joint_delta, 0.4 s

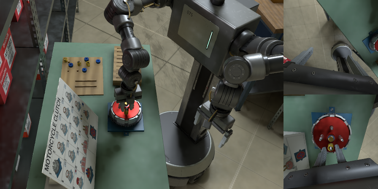R joints 102 -7 -113 78 -69 16 105, 529 22 113, 0 -1 -100, -94 34 0, 28. L joints -30 137 33 116 -64 31 149, 448 390 293, 0 0 -100, 0 -100 0, 110. Torso joints 777. Camera 1080 665 1151, -47 -48 -74, -78 62 9

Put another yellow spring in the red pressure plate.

R547609505640501494471500 L499502501500501500502500
